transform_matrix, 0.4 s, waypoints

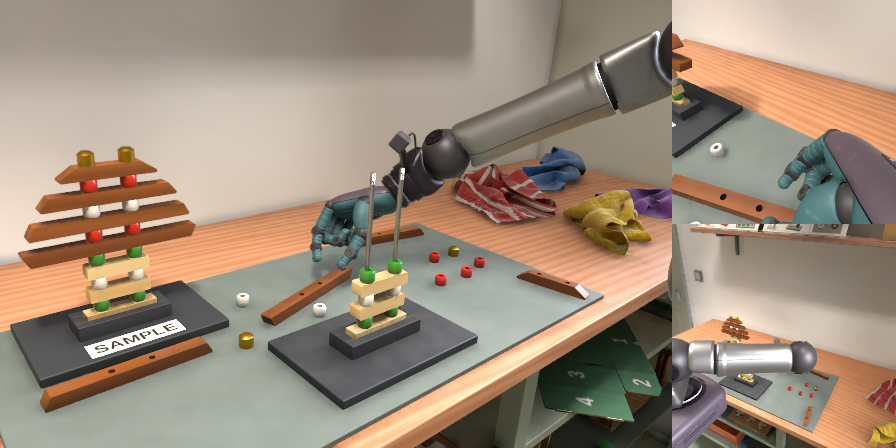R 636 22 58, -17 58 -80, 96 29 0, 17, tips 15 25 125, 15 69 126, 7 44 74, -10 40 66, -22 39 60. Base. Camera 29 537 394, 71 -62 -33, -64 -77 4
matrix: -0.234 0.956 -0.174 0.636 0.763 0.292 0.576 0.022 0.602 0.002 -0.798 0.058; gripper: 0.017; thumb: 0.015 0.025 0.125; index: 0.015 0.069 0.126; middle: 0.007 0.044 0.074; ring: -0.010 0.040 0.066; little: -0.022 0.039 0.060
base: 0.000 0.000 0.000

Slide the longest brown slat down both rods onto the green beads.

matrix: -0.240 0.954 -0.180 0.628 0.761 0.299 0.575 0.054 0.602 0.001 -0.798 0.023; thumb: 0.015 0.024 0.125; middle: 0.007 0.044 0.073
